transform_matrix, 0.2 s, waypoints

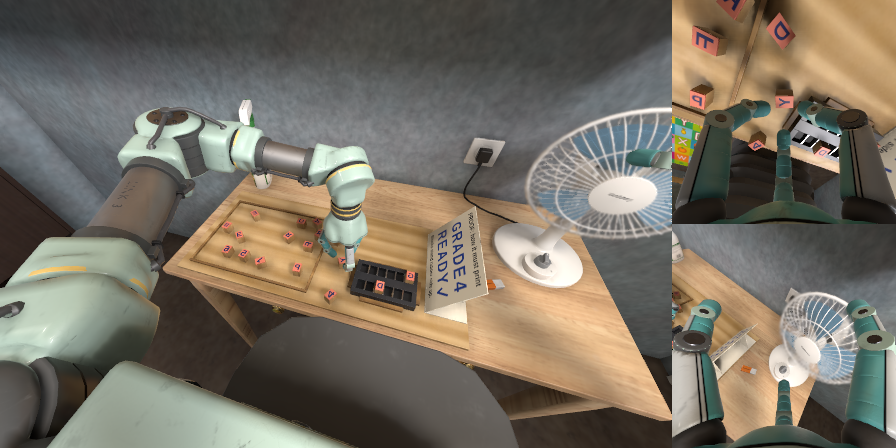R 448 -315 388, 84 36 -41, 33 -93 -15, 142, tips 0 -82 147, 71 41 147, -71 41 147. L 438 101 66, 0 0 -100, 85 -53 0, 37, tips 0 26 146, 23 -13 147, -23 -14 146. Base. Head 16 47. Camera 102 21 545, 66 19 -73, 28 -96 0
right matrix: 0.431 0.333 0.839 0.448 0.012 -0.932 0.363 -0.315 0.902 -0.146 -0.405 0.388; gripper: 0.142; thumb: 0.000 -0.082 0.147; index: 0.071 0.041 0.147; middle: -0.071 0.041 0.147
left matrix: 0.531 0.847 0.001 0.438 0.847 -0.531 0.003 0.101 0.003 -0.001 -1.000 0.066; gripper: 0.037; thumb: 0.000 0.026 0.146; index: 0.023 -0.013 0.147; middle: -0.023 -0.014 0.146
base: 0.000 0.000 0.000
head: 0.285 0.815

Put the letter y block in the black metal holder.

right matrix: 0.431 0.333 0.839 0.448 0.013 -0.932 0.363 -0.314 0.902 -0.146 -0.406 0.388
left matrix: 0.531 0.848 0.001 0.437 0.848 -0.531 0.003 0.099 0.004 -0.001 -1.000 0.055; thumb: 0.000 0.027 0.146; index: 0.022 -0.013 0.146
